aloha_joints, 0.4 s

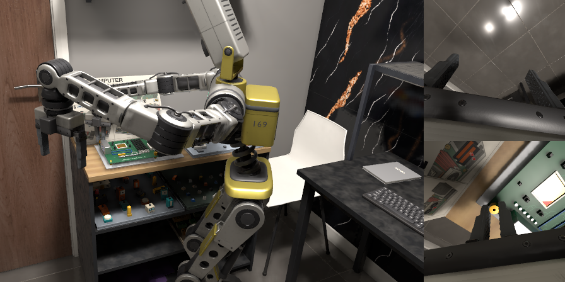R joints 72 27 -78 47 76 -82 -68, 587 -268 47, 0 0 -100, -100 6 0, 15. L joints 122 68 -102 81 -81 109 -98, 432 444 333, 0 0 -100, -92 38 0, 110. Torso joints 407. Base. Camera 37 1290 798, 4 -91 -41, -99 -7 7
[2.126, 1.180, -1.788, 1.420, -1.407, 1.896, -1.718, 1.00, 1.261, 0.475, -1.364, 0.813, 1.327, -1.431, -1.187, 0.14, 0.407, 0.000, 0.000, 0.000]

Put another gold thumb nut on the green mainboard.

[2.125, 1.180, -1.789, 1.419, -1.407, 1.895, -1.718, 1.00, 1.231, 0.476, -1.298, 0.822, 1.276, -1.442, -0.312, 0.09, 0.407, 0.000, 0.000, 0.000]
